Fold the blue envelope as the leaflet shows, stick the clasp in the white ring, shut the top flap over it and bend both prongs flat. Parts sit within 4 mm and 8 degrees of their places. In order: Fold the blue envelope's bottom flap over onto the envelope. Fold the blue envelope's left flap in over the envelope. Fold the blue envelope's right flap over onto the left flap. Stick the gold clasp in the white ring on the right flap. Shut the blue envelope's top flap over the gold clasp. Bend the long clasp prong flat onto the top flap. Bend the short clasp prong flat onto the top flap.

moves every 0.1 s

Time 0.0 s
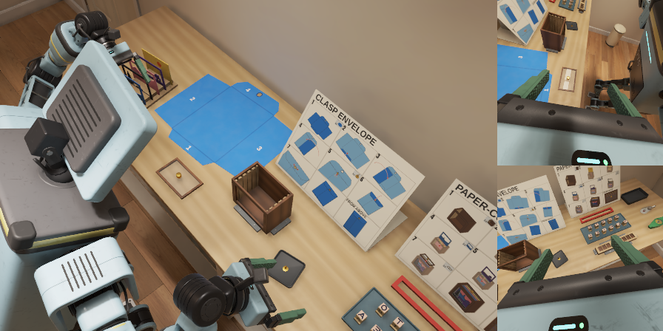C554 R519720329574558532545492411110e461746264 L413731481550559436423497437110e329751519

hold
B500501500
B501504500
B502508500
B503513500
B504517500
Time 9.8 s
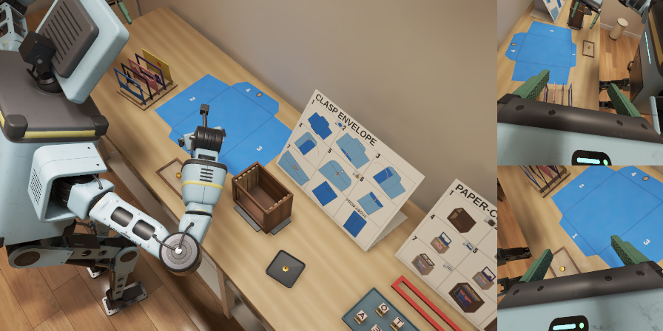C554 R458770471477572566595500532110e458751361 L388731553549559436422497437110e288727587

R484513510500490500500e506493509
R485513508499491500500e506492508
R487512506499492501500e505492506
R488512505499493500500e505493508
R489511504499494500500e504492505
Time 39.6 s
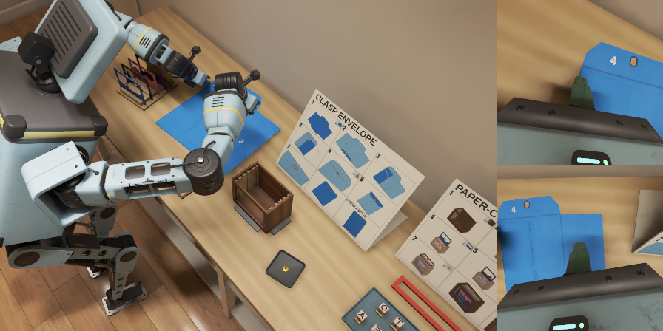C554 R498776506527589536582498443000e471732411 L459807567544582538573492432000e369736578

R471496530504498500500
R468502532504498500500
R468515531504498501500
R470524529505498500500
R476534524505498500500
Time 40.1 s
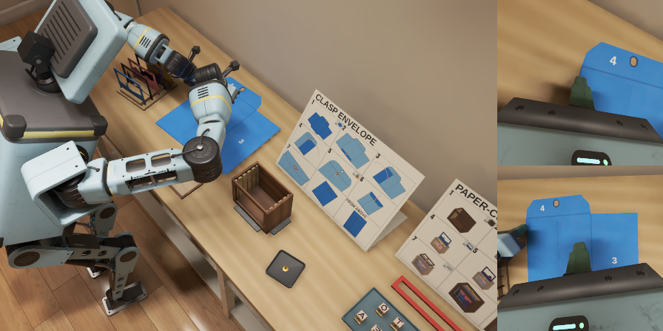C554 R481780521526586544584502445000e469733421 L459807567544582538573492432000e369736578

R483540518505497500500
R497547505505497501500
R509548492504498501500e502525486
R518537485
R519522484
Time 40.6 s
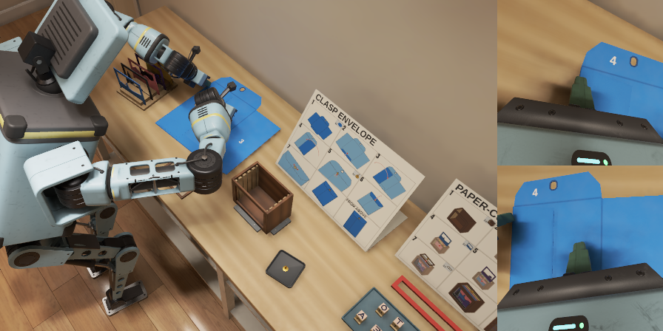C554 R480801522524583551586507449000e469746419 L459807567544582538573492432000e369736578

R515511485
R511507487
R508505491
R506504495500500500500
R503505498
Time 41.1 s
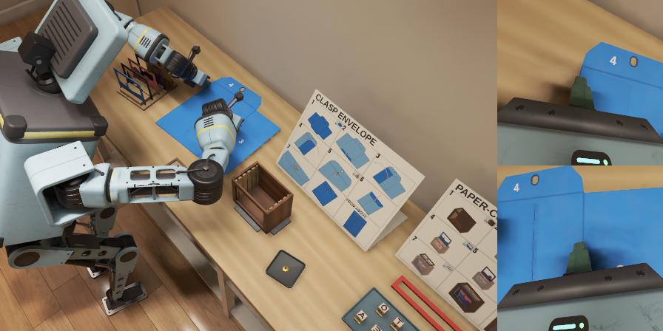C554 R485805516524583551586507449000e470747412 L459807567544582538573492432000e369736578

R501507500
R500508500
R501508500
R501509499
R501510499
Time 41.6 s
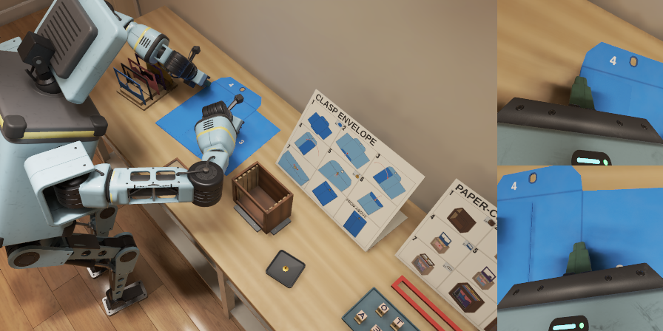C554 R485806516524582552586507449000e470749412 L459807567544582538573492432000e369736578

hold
hold
R502502498
R504493496
R515484489498501499500e502487490
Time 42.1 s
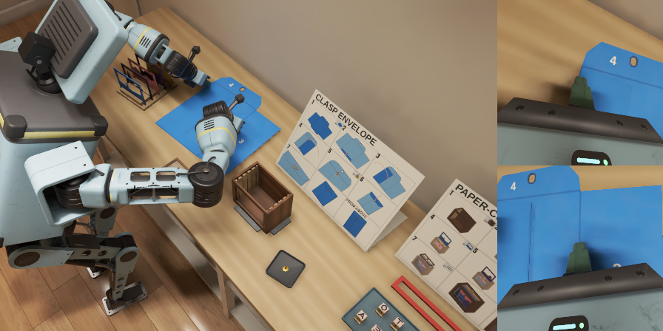C554 R486804514524583551586507449000e470748411 L459807567544582538573492432000e369736578

R526479483498501498500e503482486
R535486475497501498500
R540495471497500498500
R542500469498500498500
R540503470498500498500
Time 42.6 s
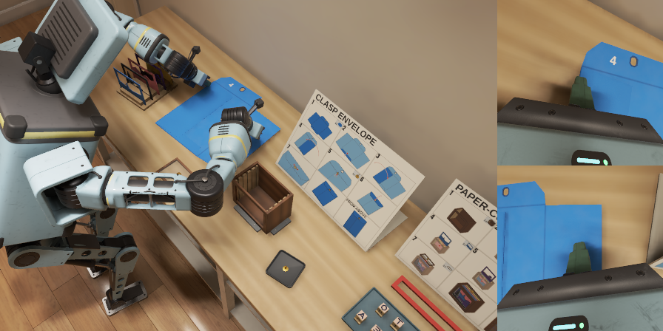C554 R505799499528584547585501448000e471743401 L459807567544582538573492432000e369736578

R535509475498501498500
R528514480498501498500
R519515487
R511513492499500499500
R505513497
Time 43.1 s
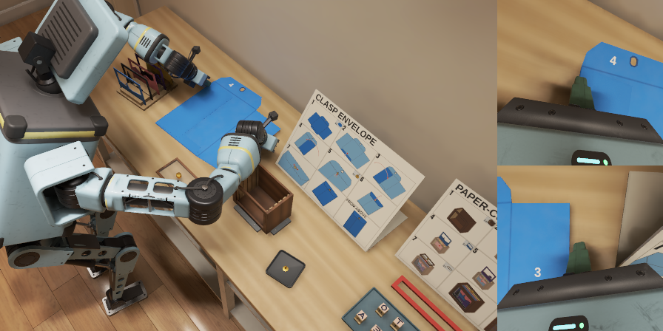C554 R516805491531584545585497447000e470746396 L459807567544582538573492432000e369736578

R502513499e500502502
R501508501
hold
hold
R498503503
R496502505
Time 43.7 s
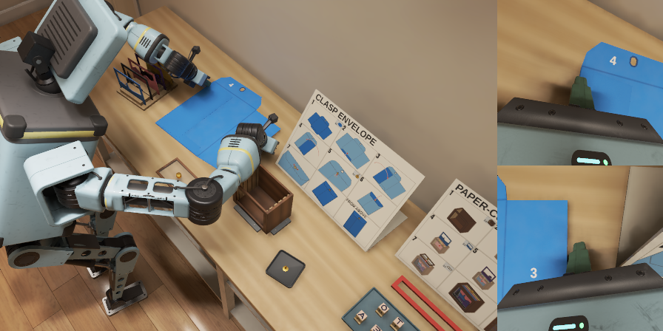C554 R516806490531584545585497447000e470746396 L459807567544582538573492432000e369736578

R494502507
R494502507
R496501505
R498501504
R500500503
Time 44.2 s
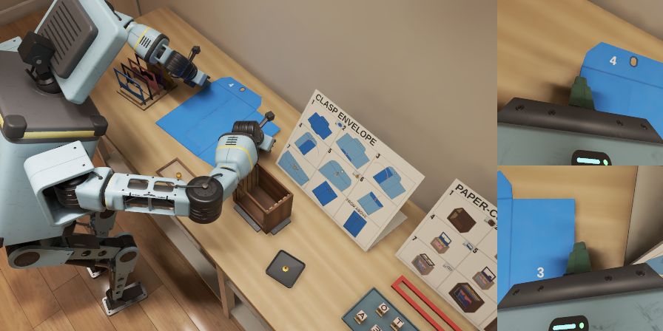C554 R513806493531584545585497447000e470746397 L459807567544582538573492432000e369736578

hold
R500499502
R500498502
R501497502
R501496502
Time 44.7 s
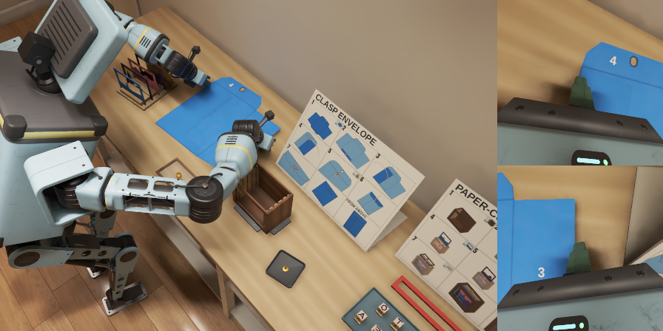C554 R513805493531584545585497447000e470745397 L459807567544582538573492432000e369736578

R501497502
hold
hold
R500497503
R500493503
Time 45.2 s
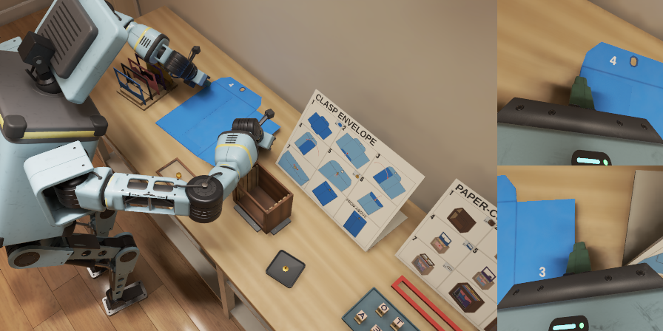C554 R513803493531584545585497447000e471745397 L459807567544582538573492432000e369736578

R499490504
R499487504
R497484505
R496482506
R494480508
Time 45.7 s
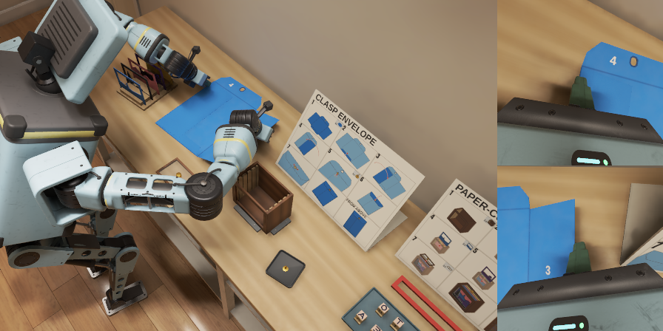C554 R511795494531584545585497447000e471742397 L459807567544582538573492432000e369736578

R493479510
R491479511
R489480513e501487508
R487480515
R485480517
